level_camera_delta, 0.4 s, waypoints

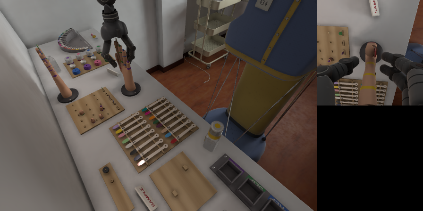R -196 427 661, 0 100 -7, 80 4 60, 46, tips 0 -35 176, 15 34 178, -15 33 178. Base. Camera 1365, -4 75 66, 100 5 0

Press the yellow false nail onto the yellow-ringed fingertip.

R500481501500500500501t500500500i500500500m500500500 B500500500
